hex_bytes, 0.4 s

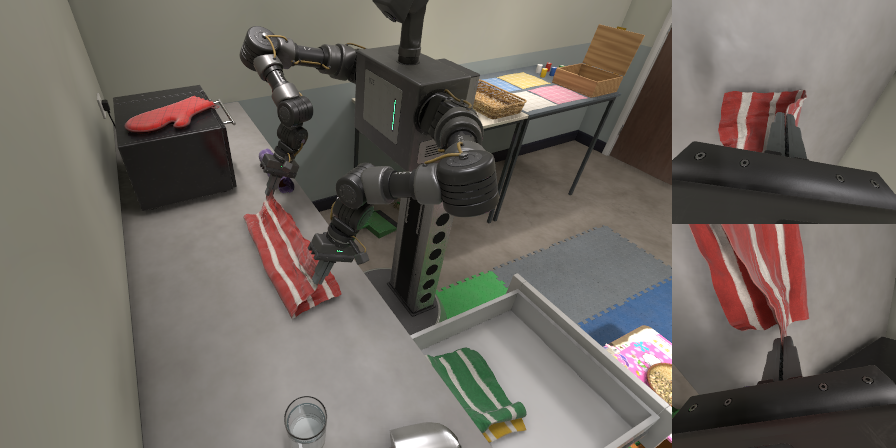R -216 736 1085, -40 90 -19, -81 -45 -38, 2. L -43 736 696, -40 89 -19, -81 -45 -38, 2. Camera 1739, 0 63 78, 100 0 0

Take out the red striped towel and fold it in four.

80D64A8D7749806801FFF8006438DF7557F1801FFF
